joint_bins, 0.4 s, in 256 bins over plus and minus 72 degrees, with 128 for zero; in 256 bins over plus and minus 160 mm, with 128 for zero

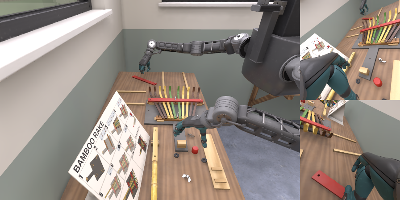R joints 56 54 -39 55 92 -74 -57, 630 -494 66, 0 1 -100, 70 71 0, 27, tips 16 18 106, 16 76 107, 6 44 74, -10 41 66. L joints 46 68 -41 106 90 -66 -21, 529 303 121, 0 0 -100, -65 76 0, 96, tips 15 12 123, 21 -106 124, 4 -106 125, -13 -107 122. Torso joints 277. Base. Camera 771 818 650, -11 -84 -54, -99 14 0

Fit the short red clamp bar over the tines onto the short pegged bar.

129 119 129 106 126 133 114 71 128 128 128 128 128 128 128 128 128 128 128 128 128 128 128 128 128 128 128 255 128 128 128 128 128 128 128 128 128 128 128 128 128 128 128 128
